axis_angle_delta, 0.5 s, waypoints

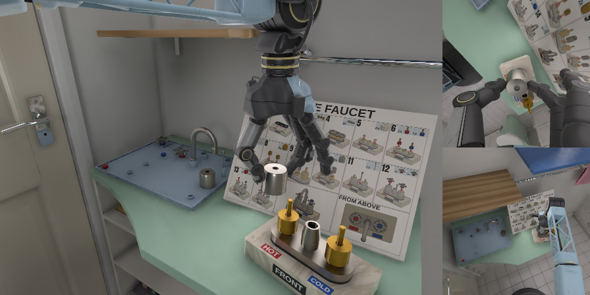R 667 -197 1007, 3 -1 -100, 84 -54 3, 41, tips 0 -33 176, 30 95 176, 0 32 178, -30 95 176. Camera 249 -393 1250, 72 56 -40, 61 -79 -1

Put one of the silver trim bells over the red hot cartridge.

position: -0.4 -3.8 -1.1; rotation: -0.05 -0.04 1.00 7.3; gripper: 2.7; thumb: 0.0 1.3 -0.3; index: 0.0 0.0 0.0; middle: 0.0 -2.0 -0.5; ring: 0.0 0.0 0.0
